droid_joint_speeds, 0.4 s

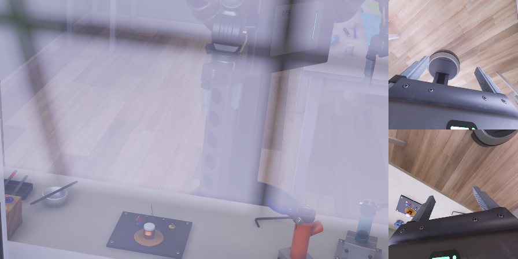R joints -13 128 9 116 -65 29 128, 389 -505 941, 1 -1 -100, -5 100 -1, 92. L joints 138 -14 -132 77 -43 57 -172, 526 -43 999, 0 0 -100, 0 -100 0, 110. Torso joints 576. Camera 1580 -1496 1604, -72 55 -43, 58 81 8

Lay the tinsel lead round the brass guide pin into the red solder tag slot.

[0.15, -0.08, -0.26, -0.12, 0.05, -0.23, -1.18, 0.49, 0.00, 0.00, 0.00, 0.00, 0.00, 0.00, 0.00, 0.00, 0.000]
